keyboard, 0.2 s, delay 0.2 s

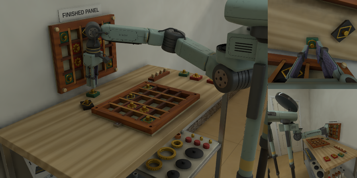R -205 477 1270, -8 100 5, -47 0 -89, 23. Base. Camera 548, -1 38 93, 100 3 0

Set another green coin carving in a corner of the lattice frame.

> d1 f1
